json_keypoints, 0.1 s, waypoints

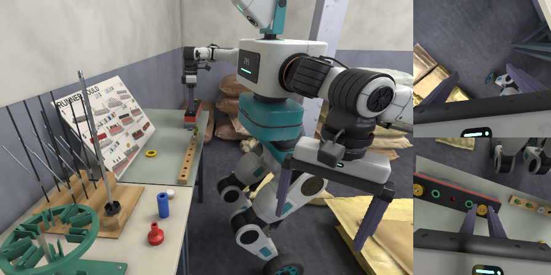R 317 -279 99, 0 0 -100, 11 99 0, 27. L 180 520 116, 0 0 -100, 71 -71 0, 128. Base. Camera 450 772 450, -18 -88 -44, -98 19 1
{"right": {"points": [316.6, -279.2, 219.4, 314.1, -302.5, 99.4, 319.1, -256.0, 99.4]}, "left": {"points": [179.2, 519.4, 235.8, 232.0, 467.4, 115.9, 127.2, 571.9, 115.8]}, "base": [0.0, 0.0, 0.000]}

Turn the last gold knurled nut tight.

{"right": {"points": [316.8, -279.5, 220.6, 309.6, -286.6, 100.6, 323.8, -272.4, 100.6]}, "left": {"points": [179.0, 520.2, 235.9, 231.3, 466.8, 116.4, 127.7, 572.5, 115.5]}, "base": [-0.1, 0.0, 0.000]}
